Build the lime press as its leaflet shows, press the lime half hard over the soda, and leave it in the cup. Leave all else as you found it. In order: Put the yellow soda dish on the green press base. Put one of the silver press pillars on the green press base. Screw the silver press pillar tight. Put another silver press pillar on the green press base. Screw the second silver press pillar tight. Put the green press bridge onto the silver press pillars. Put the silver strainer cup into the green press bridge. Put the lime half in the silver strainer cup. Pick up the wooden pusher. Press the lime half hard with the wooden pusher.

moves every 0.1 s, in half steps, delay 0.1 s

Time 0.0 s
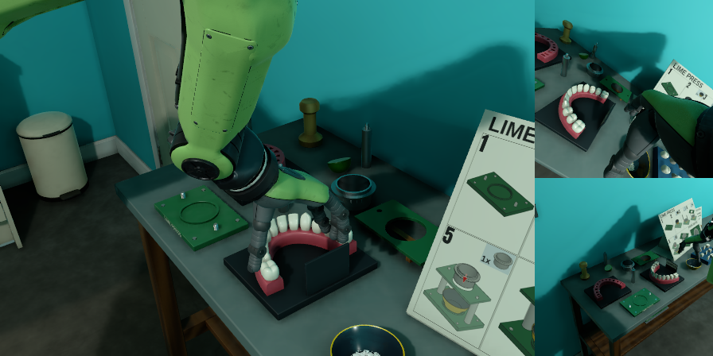C530 R499611395500600500582500557096t515488623i521606624m504606625r487607622e491503340

hold
R507502492503504499500
R519504479504512495500
R530508464507520492500
R537510449509526490500
R535512442512530489500
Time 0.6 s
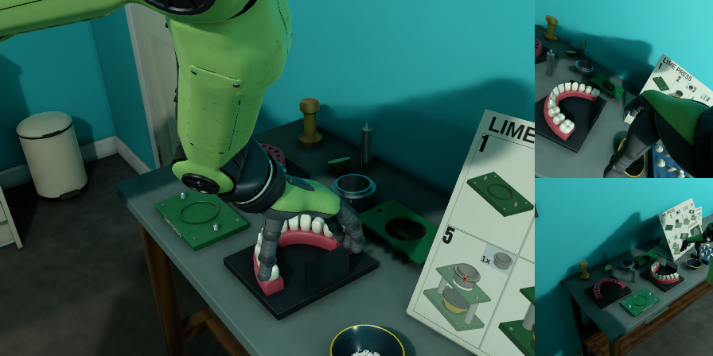C530 R503612390504600503587495548096t515488623i521606624m504606625r487607622e489507332

R531512441511532487500
R521510446511534487500
R515510452508534488500
R510512461508534488500
R508514469507534490500
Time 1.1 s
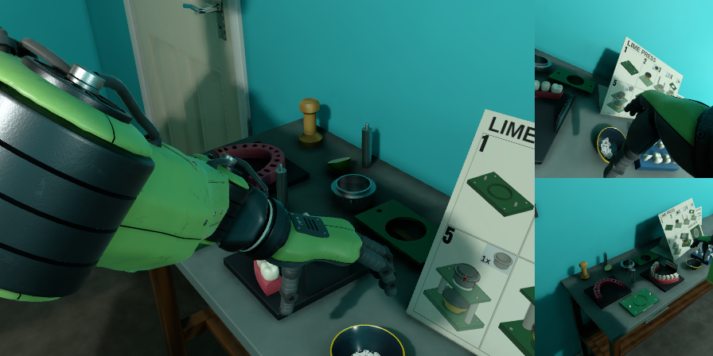C530 R510615376516598510596482520096t515488623i521606624m504606625r487607622e469531306

R507516479506536494500
R507516490503534497500
R510520501502534501500
R514524509503536505500
R521528513503536511500
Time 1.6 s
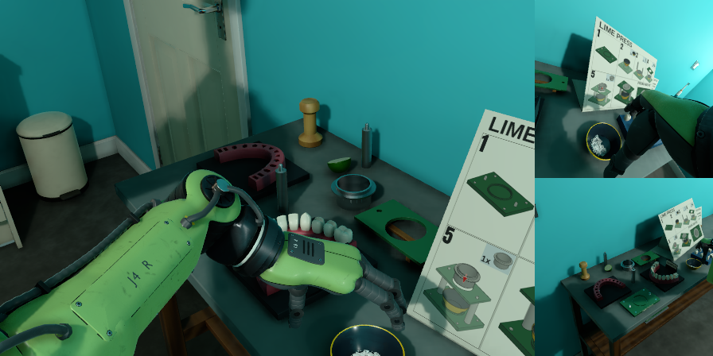C530 R513620373522597507597479489096t515488623i521606624m504606625r487607622e445568303

R525532514499532516500
R525534514498530520500
R526536510497528522500
R525532506496522520500
R520524502496516518500
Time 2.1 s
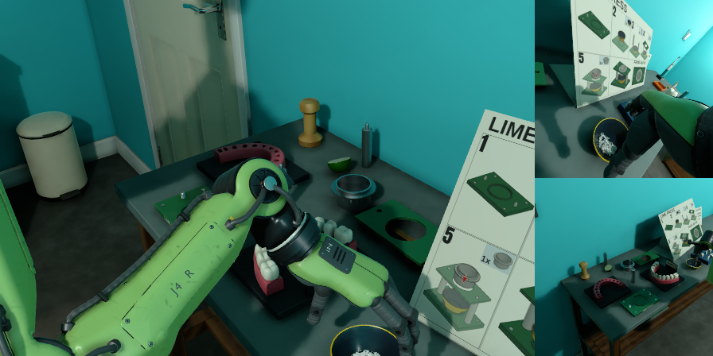C530 R518629376507600502592494462096t515488623i521606624m504606625r487607622e442594327

R513514500496510511500
R505506497498506506500
hold
R501500498
hold
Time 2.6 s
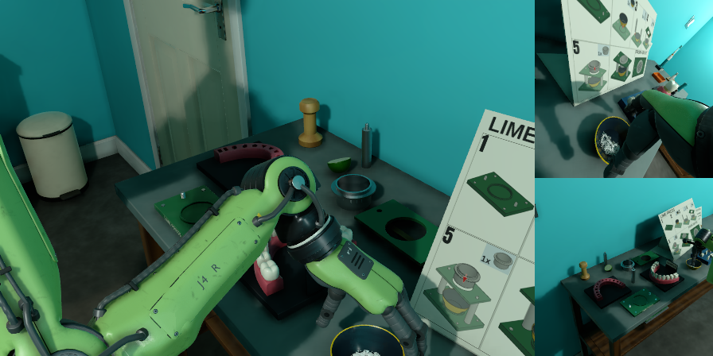C530 R520632376500600500590500456096t515488623i521606624m504606625r487607622e446597335

hold
R500502500
R499516502500494500500
R499532502500488500500
R499540502500484500500
R500538500500486500500
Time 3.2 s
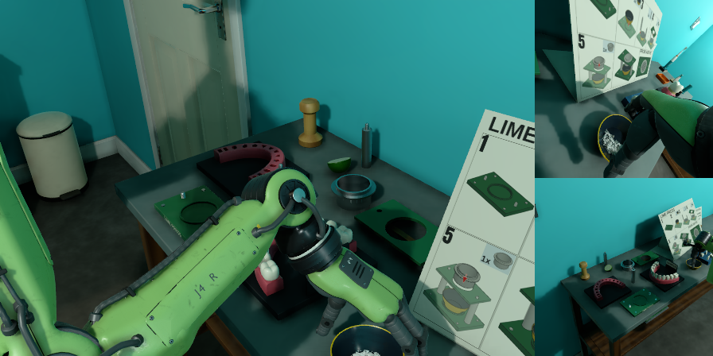C530 R520636376500600500592500461096t515488623i521606624m504606625r487607622e444598335

R500526500500490500500
R500514500
R499504502501498498500
hold
hold
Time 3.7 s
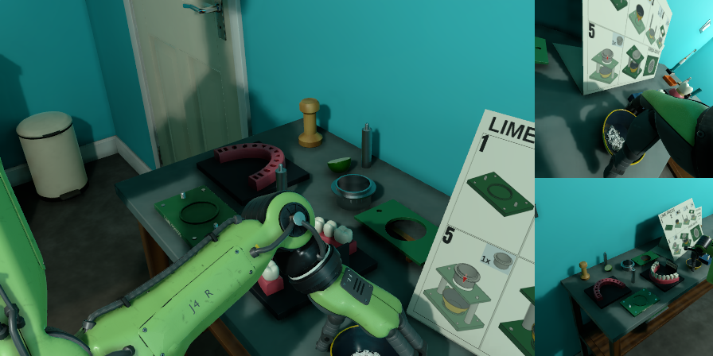C530 R520641376500600500594500467096t515488623i521606624m504606625r487607622e442598334

R500500500500500500500
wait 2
Rt500505501i500495501m500495500r500495500
hold
Ri500494501m500495500r500495500
Rt500506500i500494500m500495500r500495500
Rt500506500m500495500r500495500
Rt500501500i500496500m500495500r500495500
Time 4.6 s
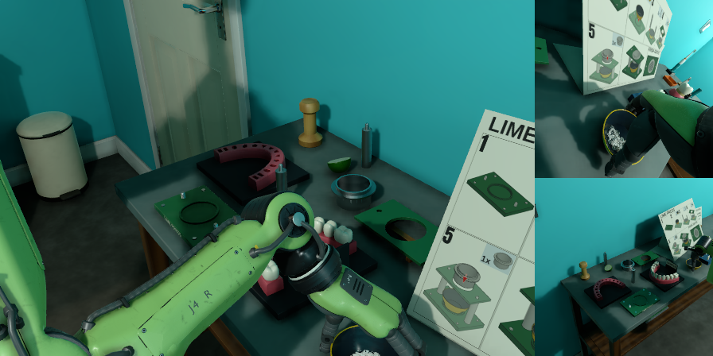C530 R520641376500600500594500467090t515494624i521598626m504600625r488600622e441598334

Ri500502500m500495500r500495500
Rm500495500r500495500
Rm500495500r500495500
Rm500495500r500495500
Rt500505501i500498500m500499500r500498500
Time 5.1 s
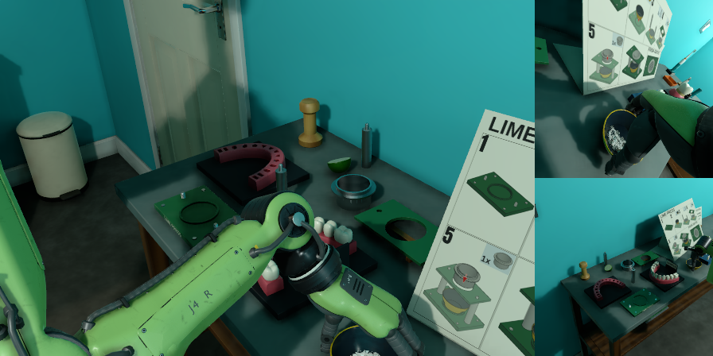C530 R520641376500600500594500467087t515494624i521599625m504592625r488591622e441598334

Rt500510502i500495501
Rt500515502i500493501m500499500
Ri500494501m500496500
Rt500511501m500494500r500499500
Rt500509501i499494501
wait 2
R500476500500508500500
R499452502500516500500
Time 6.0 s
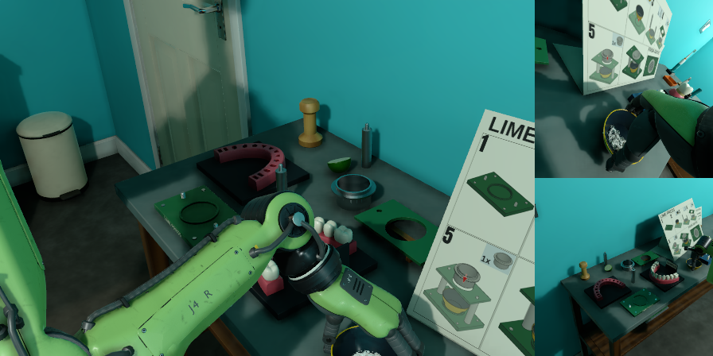C530 R520641376500600500594500467081t516498625i521596626m504593625r488590622e441598334

R498424506500522500500t499510501r500498500
R494410511500522500500
R490400524500514500500
R485406535499500502500
R479428546499484502500
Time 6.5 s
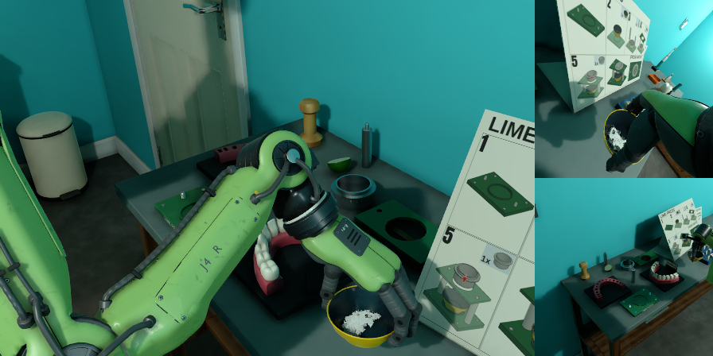C530 R519622378501600500588500453081t515498625i521596626m504593625r487590622e449597337

R478454550500474500500
R480476542500472500500
R486490531500478500500
R492498518500488500500
hold
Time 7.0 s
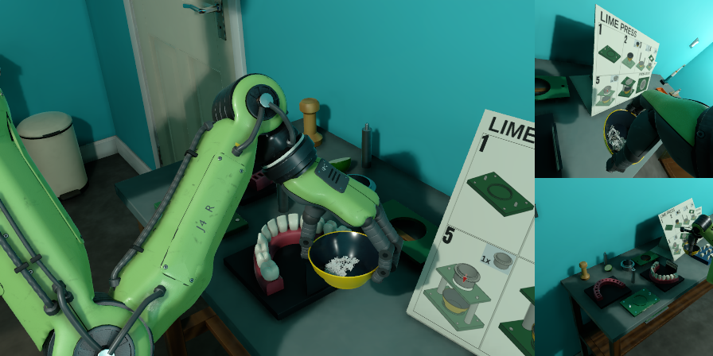C530 R515611389500600500595500470081t515498625i521596626m504593625r487590622e451599345

hold
R499500502500500500500
hold
B500500504
R500500500 B500500511
B501500520
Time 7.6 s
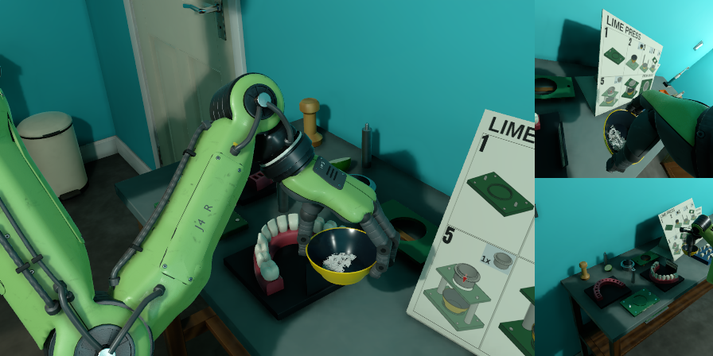C530 R514611391500600501596500472081t515498625i521596626m504593625r487590622e451600346

R499500502 B501500528
B501500536
B501500544
B502500551
B502500558
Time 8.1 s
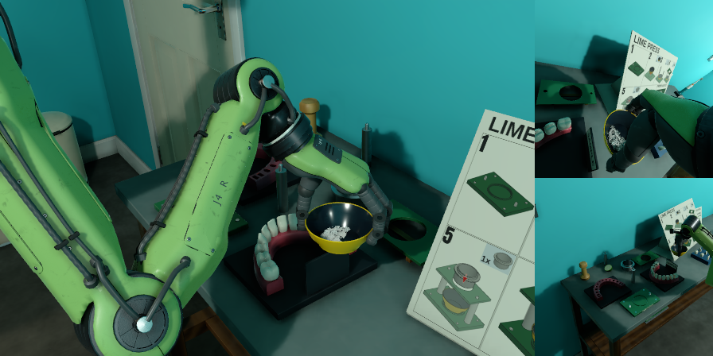C530 R514611408500600501599500484081t515498625i521596626m504593625r487590622e456600354

R501500503 B502500563
B502500569
R499498502500500500500 B503500573
B503500578
B503500581
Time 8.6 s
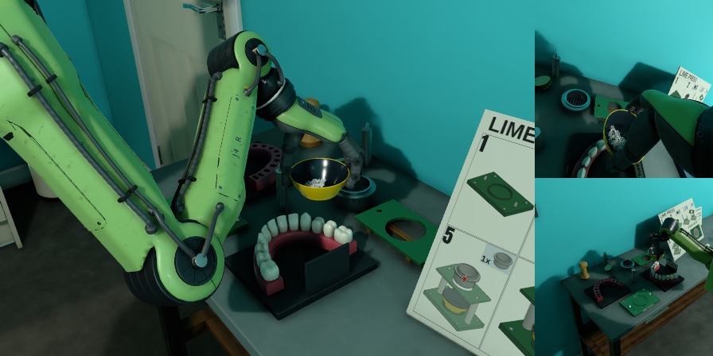C530 R509611441500600501600500508081t515498625i521596626m504593625r487590622e465600375

R499500502 B503500584
B503500586
B503500587
B503500588
B503500588
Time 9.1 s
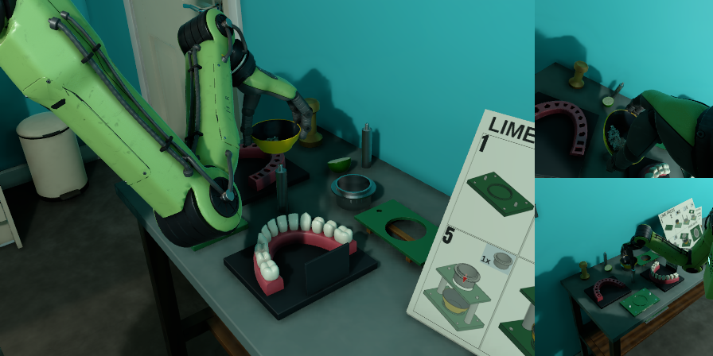C530 R490611480499600501592500538081t515498625i521596626m504593625r487590622e469600403

B503500586
B503500584
B503500581
B502500578
B502500573
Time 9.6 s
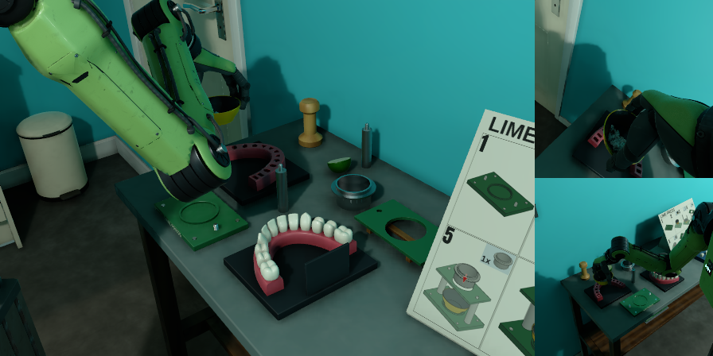C530 R461611511499600500577500564081t515498625i521596626m504593625r487590622e464600432

B502500568
B503500561
B502500556
R500500500t498509501i500495501 B502500549
B501500542
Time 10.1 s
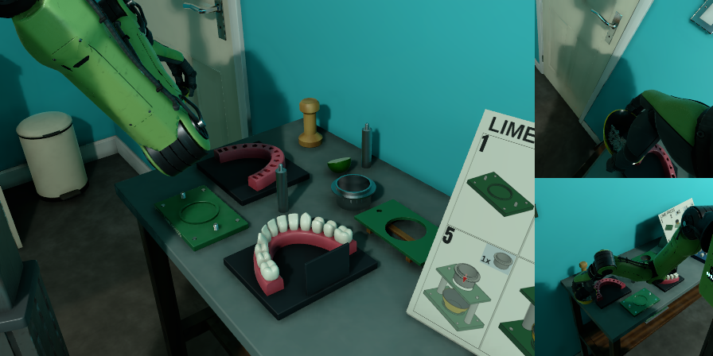C530 R434611528499600500560500580081t515498625i521596626m504593625r487590622e454600452

B501500534
B501500526
R500500498 B501500518
R502500498t501510501 B501500509
B496500501
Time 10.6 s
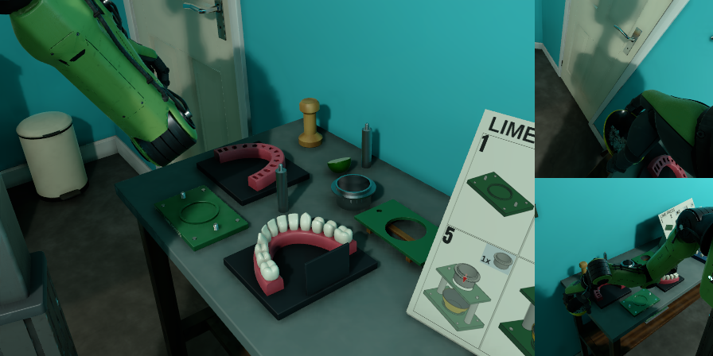C530 R421611533499600500552500586081t514498625i521596626m504593625r487590622e448600460

B485500492
B469501482
B455501473
B445502469
B442502470
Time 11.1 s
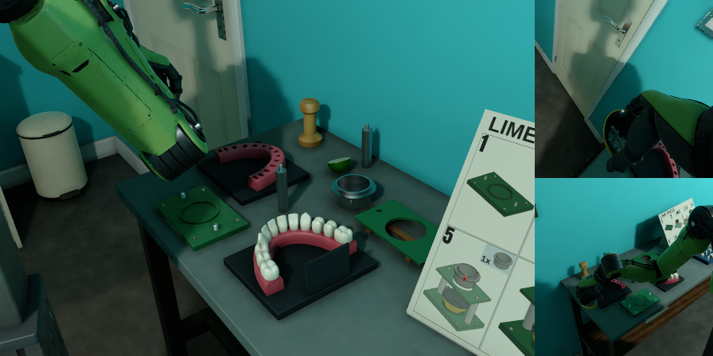C530 R432611518500600500556500583081t515498625i521596626m504593625r487590622e453600447

B446502471
B456501478
B471501485
B487500494
hold
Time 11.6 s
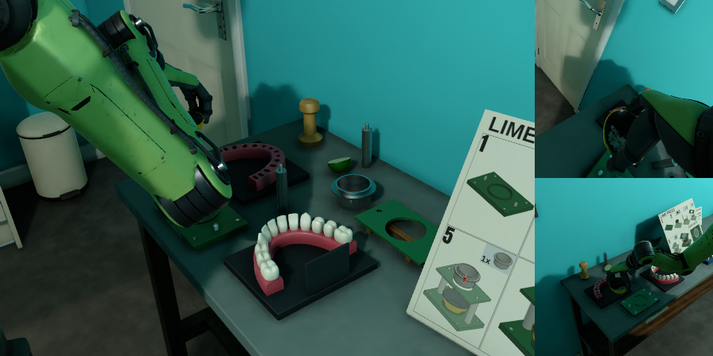C530 R448610490499600501563500578081t515498624i521596626m504593625r487590622e465600417

hold
hold
hold
hold
hold
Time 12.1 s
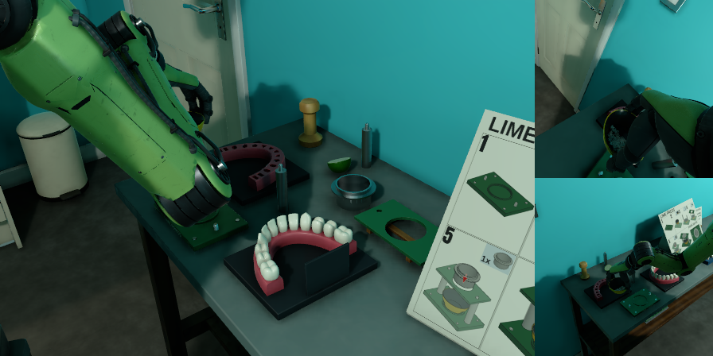C530 R448611491499600500563500578081t515498624i521596626m504593625r487590622e465600416

hold
hold
R504516480500502500500
R511534459500504500500
R517554438
